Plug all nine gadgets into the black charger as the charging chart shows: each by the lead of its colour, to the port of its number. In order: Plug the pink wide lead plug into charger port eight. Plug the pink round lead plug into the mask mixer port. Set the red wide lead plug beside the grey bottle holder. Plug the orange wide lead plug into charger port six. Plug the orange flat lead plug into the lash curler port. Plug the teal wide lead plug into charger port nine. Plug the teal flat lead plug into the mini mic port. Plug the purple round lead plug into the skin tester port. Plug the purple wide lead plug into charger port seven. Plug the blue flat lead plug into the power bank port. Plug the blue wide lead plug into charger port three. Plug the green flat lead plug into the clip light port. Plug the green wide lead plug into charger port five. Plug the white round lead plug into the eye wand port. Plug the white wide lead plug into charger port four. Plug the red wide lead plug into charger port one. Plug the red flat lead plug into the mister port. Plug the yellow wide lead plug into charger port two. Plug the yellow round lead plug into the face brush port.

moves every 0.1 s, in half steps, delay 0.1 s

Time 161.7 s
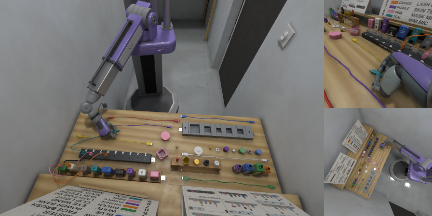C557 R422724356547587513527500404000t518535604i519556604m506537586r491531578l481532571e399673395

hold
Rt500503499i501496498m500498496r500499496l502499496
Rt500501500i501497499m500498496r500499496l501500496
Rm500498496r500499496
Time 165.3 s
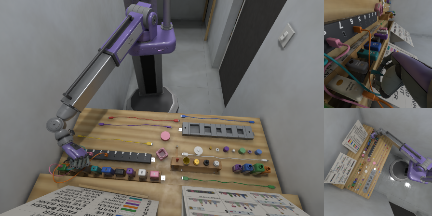C557 R394692293486561422598499482000t518538604i520556604m507532569r492529564l483531556e385654357

hold
R501496503
hold
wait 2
R499502502493504496500
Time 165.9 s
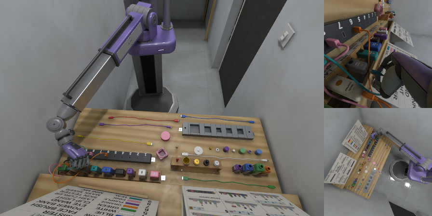C557 R395691294486561422598499482000t518538604i519556604m507532569r492529564l483531556e386653357

R497506503488508492500
R497506503490506492500
R499506502
R508504501
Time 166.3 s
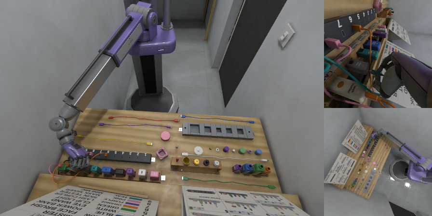C557 R394692294486557419598494479000t518538604i519556604m507532569r492529564l483531556e385657360

R515500501
R516498501
R515498501
R510496501
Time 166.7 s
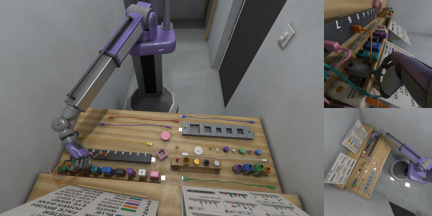C557 R396693293486557419598494479000t518538604i519556604m507532569r492529564l483531556e387658360

R504496501
R493496502
R486494504
R488492504
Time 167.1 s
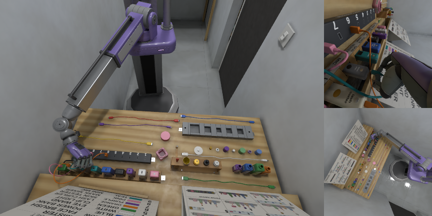C557 R397693293486557419598494479000t518538604i519556604m507532569r492529564l483531556e388658360

R492492506
hold
hold
R499498502
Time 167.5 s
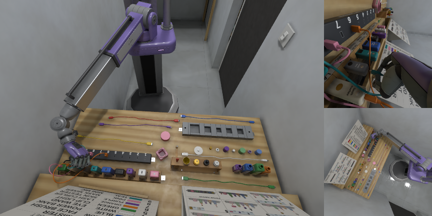C557 R395692294486557419598494479000t518538604i519556604m507532569r492529564l483531556e386657360

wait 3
R500500500502498501500
R499502502
R501504503
R501506503
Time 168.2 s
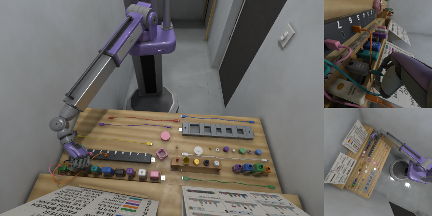C557 R395693294487558419598494480000t518538604i519556604m507532569r492529564l483531556e386657359

R499506502
R499506502
Rt502506497i502492495
Rt502508496i502490494
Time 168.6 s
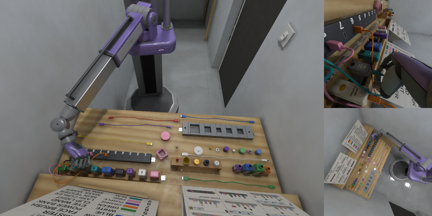C557 R395694294487558419598494479000t517538603i519557604m507532569r492529564l483531556e386658360

Rt502509495i501489493
Rt502510494i500488492
R500504500498500499500t503514491i502486489m500500501
R499504504492502499500t503516489i501484488
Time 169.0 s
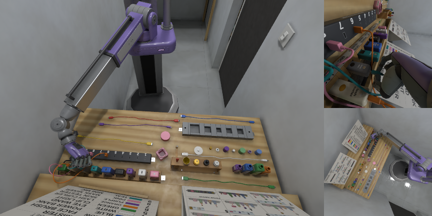C557 R395694294487558419598494479000t517538604i522556603m507532569r492529564l483531556e386658360

R498502506485502499500t504517489
R500502506481502500500
R500504506481504500500
R501504504488504498500
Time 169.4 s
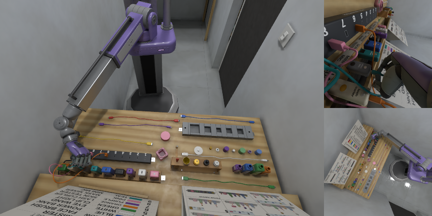C557 R395694295486549414597491479000t517538604i520555603m507532570r492529564l483531556e386662363

R501506503
R500508500498502499500
R501510498
hold
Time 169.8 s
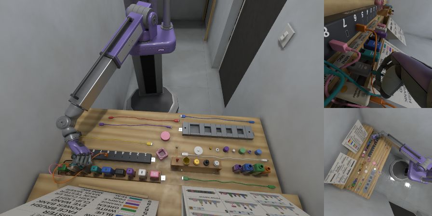C557 R395694295485546413597489477000t517538604i519555603m507532570r492529564l483531556e387664365

hold
R501508498503502503500t505520486i504482487
R501508498505504504500t505521484i504481485
R501510498504504501500i505481484
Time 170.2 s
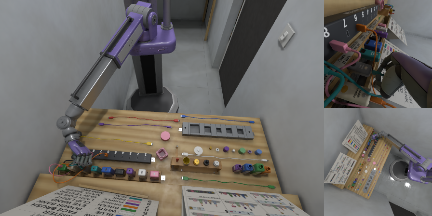C557 R395694295483547413597491476000t516538604i519555603m507532570r492529564l483531556e387664365

R499510496t506522483
R499512496500502500500
R499514496500502500500
R501514496500504500500
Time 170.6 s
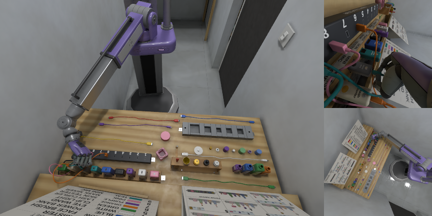C557 R395695295481548414596492474000t517538604i519556603m507532570r492529564l483531556e388664365

R501510498
R501510498
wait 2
R501504498
R500498500
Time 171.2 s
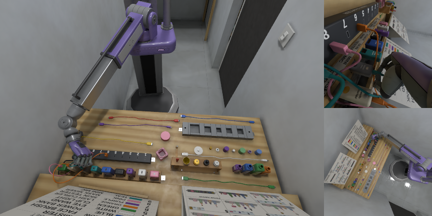C557 R395695295480548415596492473000t517538604i519556603m507532570r492529564l483531556e389664365

R500494500
R500494500t504518488i504485489
Rt501506496i501495497
Rt499500500i500501500r500501500
